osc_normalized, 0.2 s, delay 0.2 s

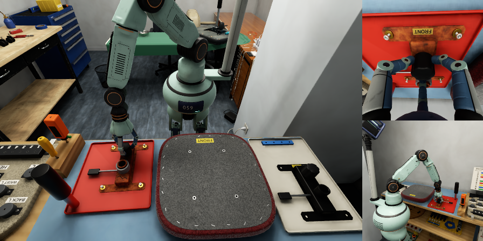R 384 -311 64, 23 -1 -97, 47 88 10, 42, tips 0 -27 146, 25 15 146, -27 16 147. Base. Camera 866 -80 679, -73 2 -68, 2 100 1

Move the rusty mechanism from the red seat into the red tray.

[0.000, 0.000, 0.000, 0.000, 0.000, 0.000, 0.50, 0.000, -0.112, 0.044, 0.169, 0.076, 0.075, -0.188, 0.100, 0.111, 0.000, 0.000, 0.000]
